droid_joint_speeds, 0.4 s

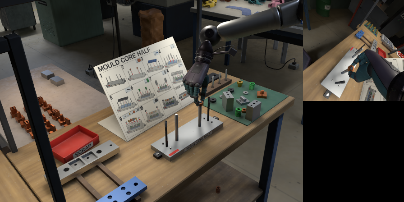R joints 22 95 76 77 -54 61 -68, 507 243 127, -7 -3 -100, -36 93 0, 8, tips 15 31 124, 16 63 125, 7 45 63, -10 43 56, -22 42 50. Torso joints 879. Base. Camera -263 855 702, 76 -41 -50, -50 -87 -6

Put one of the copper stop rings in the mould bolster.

[-0.39, 0.22, 0.00, -0.80, 0.24, 0.63, -0.05, 1.00, 0.005, 0.001, 0.000, 0.000, 0.000, 0.000, 0.000, 0.000, 0.000, 0.000, 0.000, 0.000, 0.000, 0.000, 0.000, -0.001, 0.000, 0.000, 0.000]
